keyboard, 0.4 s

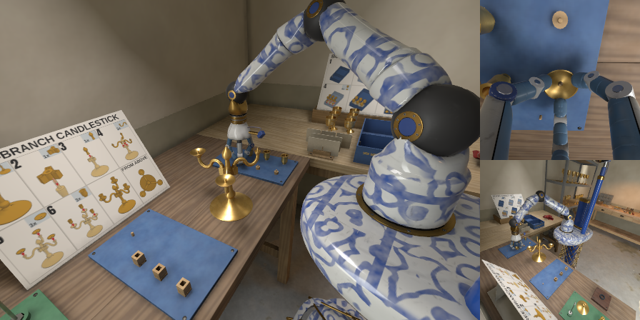R -19 432 771, 0 100 1, -87 1 -50, 30, tips 0 -20 147, 21 12 147, -21 13 147. Base. Camera 1274, -2 50 87, 100 5 0

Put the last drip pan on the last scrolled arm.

> d1 r29 s3 x15
